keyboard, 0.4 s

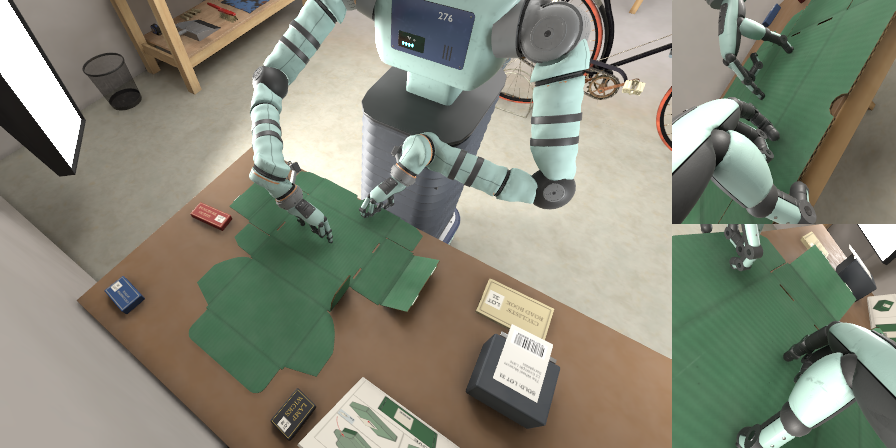R -83 748 482, 2 100 -1, 82 -2 -57, 54, tips 15 -7 102, 13 82 106, 5 37 63. L 71 760 544, -11 98 -14, 82 17 55, 32, tips 12 -9 91, 13 -70 91, 5 -37 62. Base. Camera 761, -4 83 56, 100 5 0

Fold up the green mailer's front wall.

R> x2 index 1 1 -1 L> a3 r6 s3 x1
